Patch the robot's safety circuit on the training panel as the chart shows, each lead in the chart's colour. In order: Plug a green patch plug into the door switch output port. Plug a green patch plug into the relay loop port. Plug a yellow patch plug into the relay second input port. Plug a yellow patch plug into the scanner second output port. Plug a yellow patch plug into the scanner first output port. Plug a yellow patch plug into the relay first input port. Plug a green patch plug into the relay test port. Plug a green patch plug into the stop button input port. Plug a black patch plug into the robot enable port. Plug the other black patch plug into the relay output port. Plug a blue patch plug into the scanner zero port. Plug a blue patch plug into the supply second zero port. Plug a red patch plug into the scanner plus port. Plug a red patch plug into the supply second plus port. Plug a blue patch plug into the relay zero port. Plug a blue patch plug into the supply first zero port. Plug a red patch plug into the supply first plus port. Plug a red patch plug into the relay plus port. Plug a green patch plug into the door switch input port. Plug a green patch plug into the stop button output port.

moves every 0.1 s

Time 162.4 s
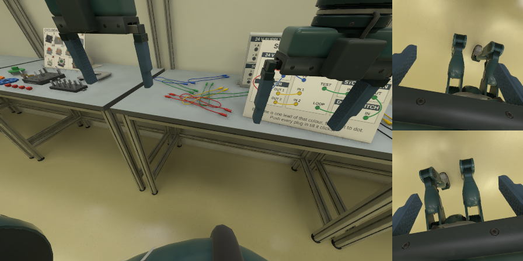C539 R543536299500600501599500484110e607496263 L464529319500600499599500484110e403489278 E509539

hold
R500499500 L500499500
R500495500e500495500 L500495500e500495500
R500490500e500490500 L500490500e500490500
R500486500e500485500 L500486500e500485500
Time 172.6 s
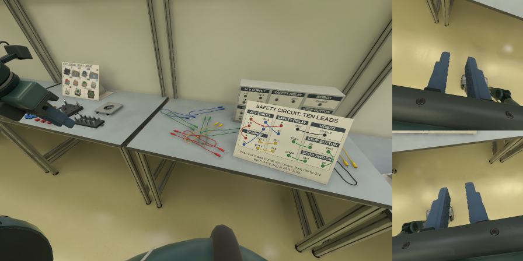C539 R618560289507590543599500484024e631534197 L415558324508591541598500481024e370549254 E509539

L483506494502497500500e499515483
L492502497e500506493
hold
hold
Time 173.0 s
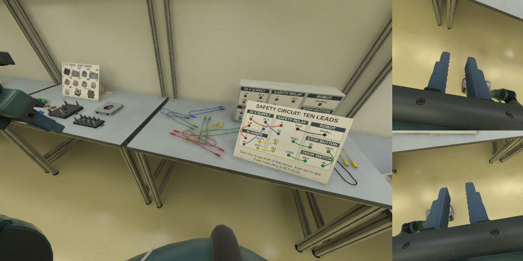C539 R618560289507590543599500484024e631534197 L411560322507590543599500484024e369553250 E509539

hold
B502499500
B507495498
B516489496
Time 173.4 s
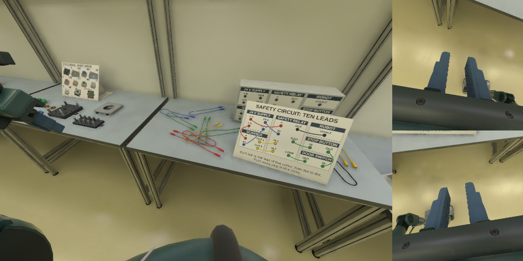C539 R618559289507590543599500484024e632534197 L411560322507590543599500484024e370553250 E509539

B524483494
B532478493
B538473492
B544469491
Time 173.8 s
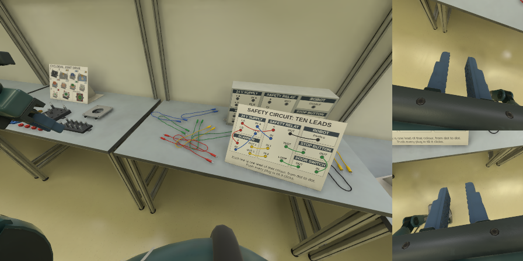C539 R618559289507590543599500484024e631534197 L411560322507590543599500484024e370553250 E509539

B548466489
B550465488
B551464488
B552463488
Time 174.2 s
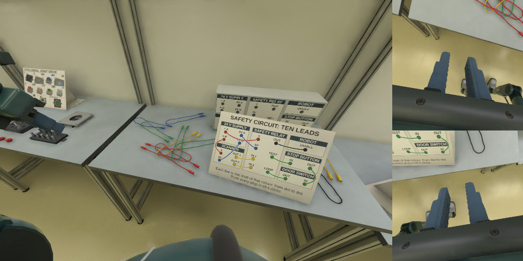C539 R618560289507590543599500484024e631534197 L411560322507590543599500484024e369553250 E509539

B551464489
B548466489
B545468490
B540472491
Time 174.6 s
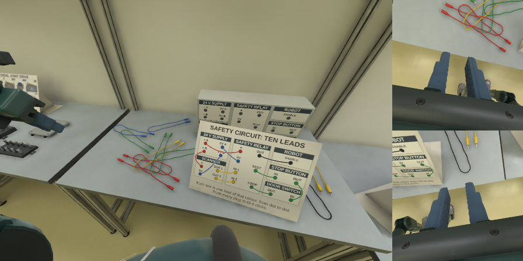C539 R618560289507590543599500484024e631534197 L411560322507590543599500484024e369553250 E509539

B533477492
B526482494
B518487496
B510493498
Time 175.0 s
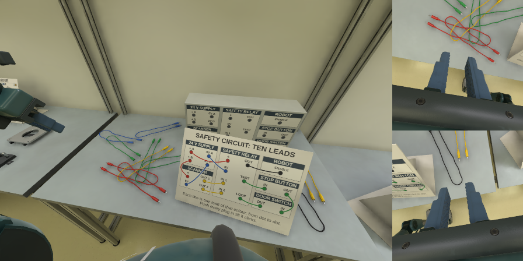C539 R618560289507590543599500484024e631534196 L411560322507590543599500484024e369553249 E509539

hold
hold
hold
hold
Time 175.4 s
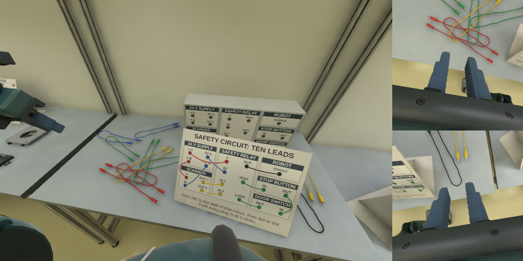C539 R618559289507590543599500484024e631534197 L411560322507590543599500484024e370553250 E509539

hold
R495501505500497501540
R487502512501492502540
R477505524502486505540
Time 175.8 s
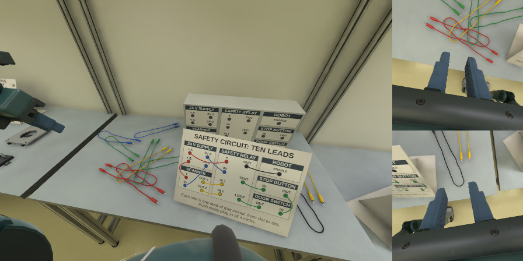C539 R615560292503590544599501490036e632535199 L411560322507590543599500484024e369553250 E509539

R467507534503479507534
R458508542503474509500
R452509546502471510500
R450509547501469511500
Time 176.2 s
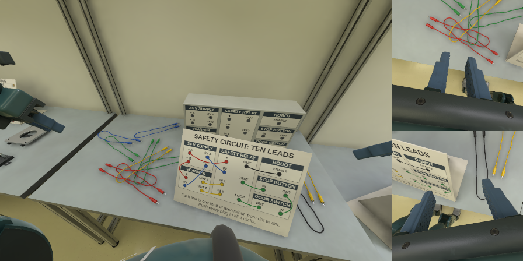C539 R598563309476587543596513526070e637542220 L411560322507590543599500484024e369553250 E509539

R450509547500469511500
R451510546499470511500e486524575
R451510545498470511500e478519573
R452510543497471510500e468516574
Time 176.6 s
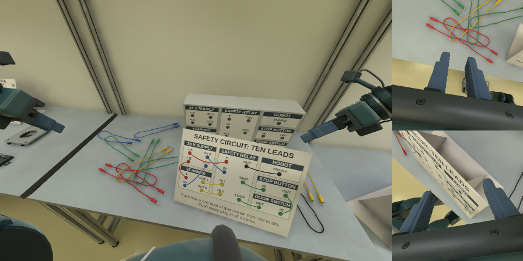C539 R577567328447581523571528565070e631553252 L411560322507590543599500484024e369553250 E509539

R452511541495471510500
R452516534493473508500
R453521524491476505500
R458524511491481501500
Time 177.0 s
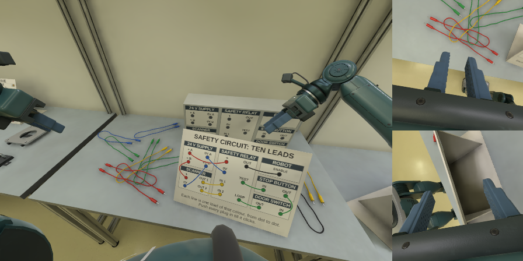C539 R557574343434575490536543583070e611558280 L411560322507590543599500484024e369553250 E509539

R464526502492486499500
R476522497495492499500
R486515496498497499500
R494507498
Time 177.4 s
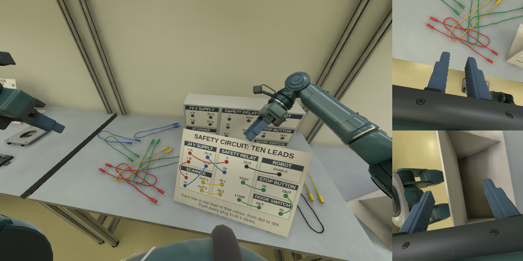C539 R545584343438574474524550583070e601560287 L411560322507590543599500484024e369553250 E509539

hold
hold
R500500500
hold
R498499498
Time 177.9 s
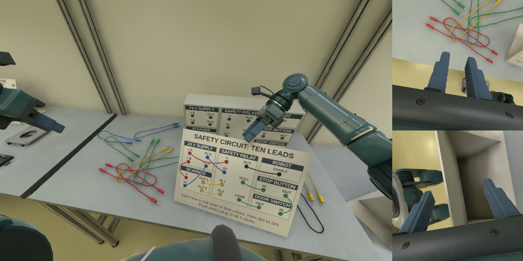C539 R545584343438574474525550583070e601561287 L411560322507590543599500484024e369553250 E509539

R495498496
R491501495499501500500
R488505494
R487510494
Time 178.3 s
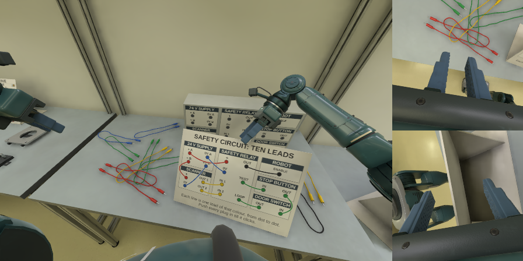C539 R541585341438574474526550583070e601562287 L411560322507590543599500484024e369553250 E509539

R488513495e500506498
R490511496e501504498
R494507497
hold
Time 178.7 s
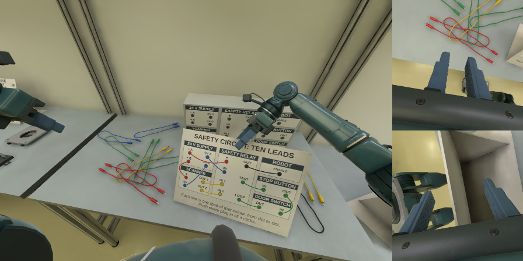C539 R537589339438574474526550583070e601564286 L411559322507590543599500484024e369553250 E509539

R499501500
R500500500501500500460
R500500500500500500460
R500500500500500500460
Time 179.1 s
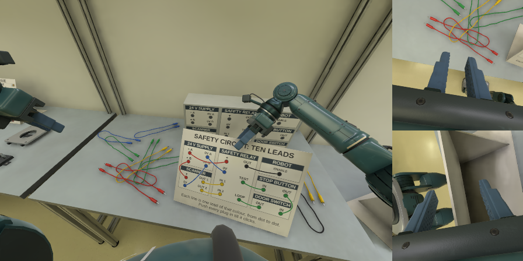C539 R537589339438574475526550583056e601564286 L411559322507590543599500484024e369553250 E509539

R500500500500500500460
R500500500500500500460
R500500500500500500462
hold
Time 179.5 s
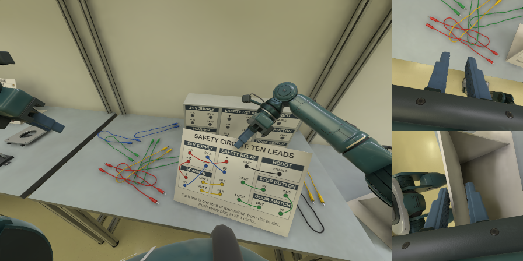C539 R537589339438574475526550583020e601564286 L411559322507590543599500484024e369553250 E509539

hold
hold
hold
hold
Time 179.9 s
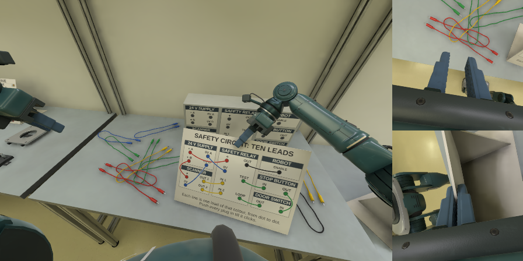C539 R537589339438574475525550583003e601564286 L411559322507590543599500484024e369553250 E509539

hold
R499501499
R499501497500499500500
R497501492500497501500
R495501488499496501500
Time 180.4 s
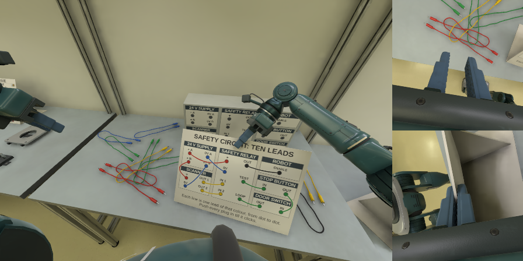C539 R536589337438574474524549583003e602564285 L411559322507590543599500484024e369553250 E509539

R495501486499496500500
R495501487499496500500
R497501490
R498501494500498500500
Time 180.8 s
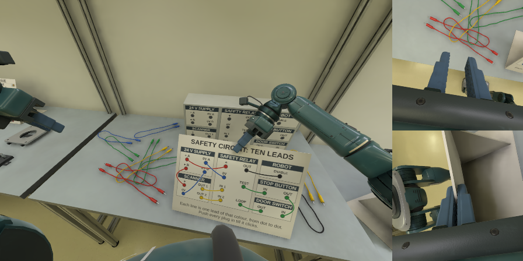C539 R534589332440574471520550585003e603565285 L411559322507590543599500484024e369553250 E509539

R499501497
hold
hold
hold
R500501500499500501531
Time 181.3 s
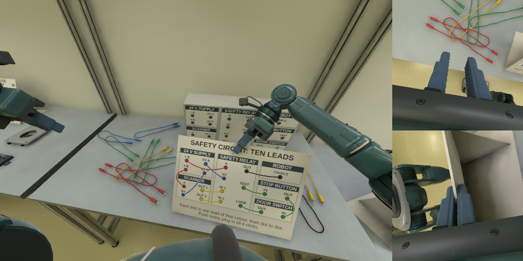C539 R534589332440574470519549585003e603566284 L411559322507590543599500484024e369553250 E509539

hold
hold
R499500500500500500500
hold
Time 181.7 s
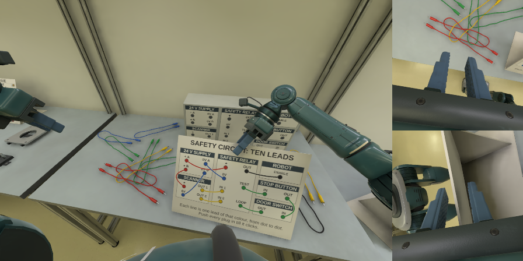C539 R534589332440574470519550584034e603566284 L411559322507590543599500484024e369553250 E509539

hold
hold
hold
R503496501 L505504503499502500500
R506491503 L512509507498506500500
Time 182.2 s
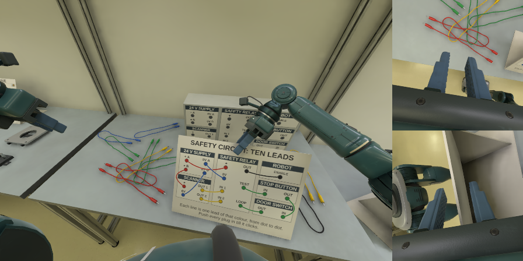C539 R535588332440574470519550584034e603566285 L412561323508591542598500482024e369552250 E509539

R509482506501501500500 L523517513497511501500
R510473507502503501490 L533525519496515502500
R507462507504508502500 L540531526496518502500
R503456504507513502500e517483491 L544535530497520501500
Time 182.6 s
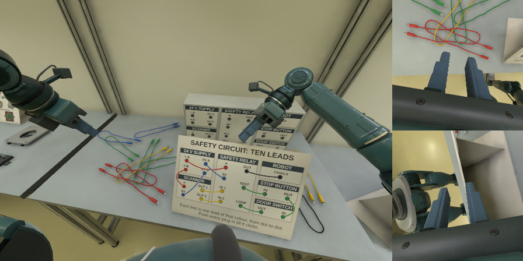C539 R538575335436574479526547585024e605561284 L427572332515593534591500459024e370543258 E509539

R504455494509517500500 L546537534499519500500
R509459482509519498500 L545537536501516499500
R520466469508519494500 L544537537502515499500
R530472459505517491500 L544536537503515498500
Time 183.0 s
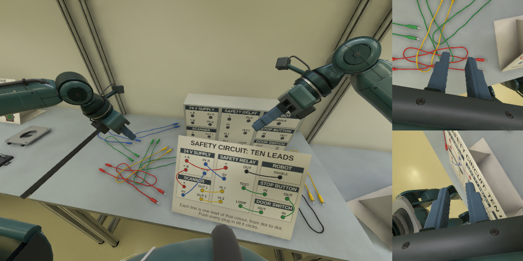C539 R544559325439579506551533580024e617554274 L445588347523593529579500439024e378530277 E509539

R536475454502516489500 L544536537503515498500
R538476452501516488500 L544537537503515498500
R539478453500516488500 L545536537503515497500
R541482455499517488500 L546535537503515497500
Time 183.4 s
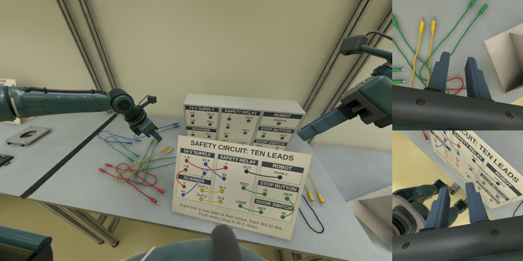C539 R560548305456587521573521565024e630545257 L464604363532591526564499423024e392530297 E509539

R546490463499520490500 L547534535503516497500
R552499471500522492500 L548534533503517497500
R559509481501525493500 L549533532502518497500
R563516488502527494500 L548533530502517498500e554534525
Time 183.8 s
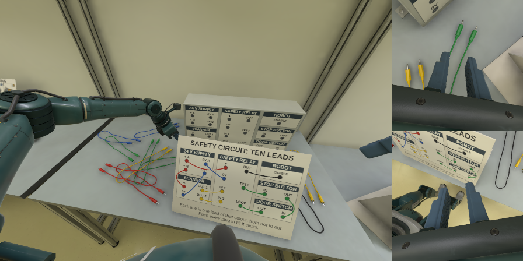C539 R583549294476591535593511535024e636542232 L485619377541589518542499409024e412542312 E509539

R566520491503528494500 L540533524502514498500e550533518
R565520492503528494500 L529531518502511498500e541533510
R559518492502525494500 L516526511501506498500e528525504
R551516493501522495500 L507520505501503499500
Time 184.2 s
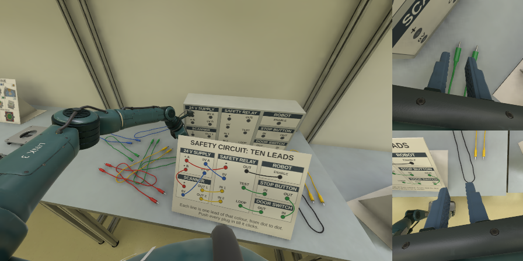C539 R610557290499590543600503497024e634538204 L495632383546588513530499404024e430555318 E509539

R537511495501516497500e493497479 L502510503
R522507497500510498500e497501490 L501504501
R511503499
R503501500500501499500
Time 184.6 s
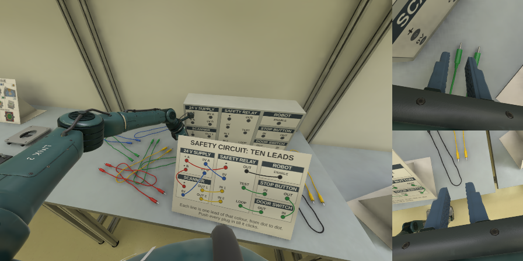C539 R618560289506590543599501484024e632537198 L496633383546588514529500404024e432557317 E509539

hold
hold
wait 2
L501506500
L502513499
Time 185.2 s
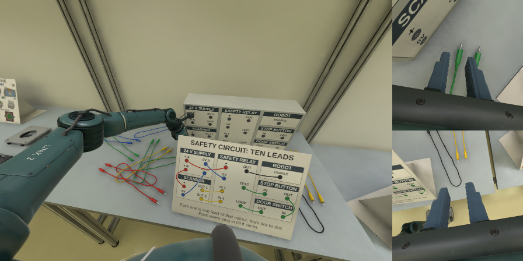C539 R618560289507590543599500484024e632537198 L496634383546588514529500404024e432557318 E509539

L505523498
L506529499
L505528498
L503522499
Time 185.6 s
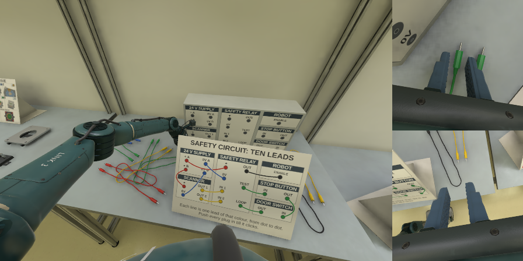C539 R618560289507590543599500484024e632537198 L498645382546588514529500404024e437565316 E509539

L502515500
L502510499
L501505500
hold
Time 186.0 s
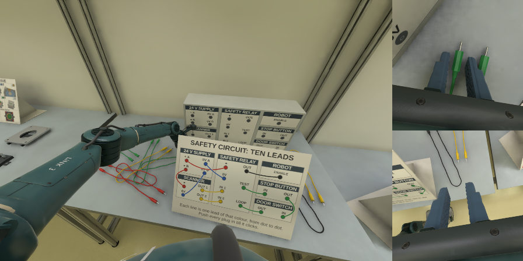C539 R618560289507590543599500484024e632537198 L498650382546588514529500404024e440568316 E509539

L500501500
L500501500500500500476
hold
hold
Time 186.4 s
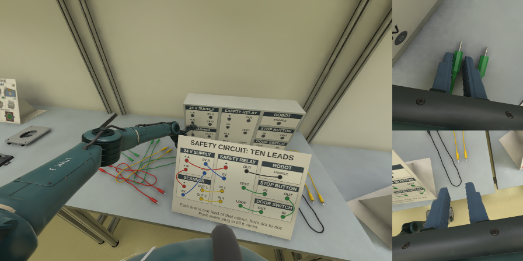C539 R618560289507590543599500484024e632537198 L498650382546588514529500404012e440568316 E509539

hold
hold
hold
L500501500500500500510
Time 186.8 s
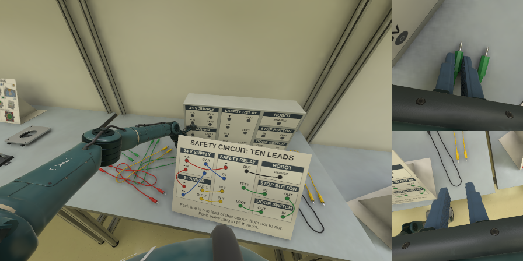C539 R618560289507590543599500484024e632537198 L498650382546588514529500404011e440568316 E509539

L500501500500500500506
hold
hold
hold
